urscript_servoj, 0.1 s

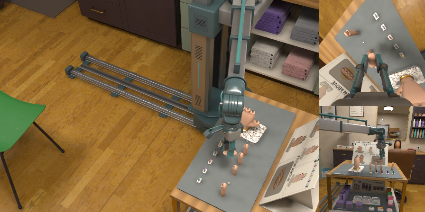R joints 69 88 163 191 0 -77 -124, 351 -800 926, 7 -17 -98, -81 57 -15, 20. Torso joints 694. Base. Camera 652 -1618 2165, -40 53 -75, 84 53 -7
servoj([1.2117, 1.5298, 0.163, 0.191, 0.0048, -1.3451, -2.1632])
rq_move(201)
set_torso([0.694])
set_base([0.000, 0.000, 0.0000])

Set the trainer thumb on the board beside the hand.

servoj([1.1375, 1.5408, 0.123, 0.151, -0.1933, -1.1425, -2.1505])
rq_move(255)
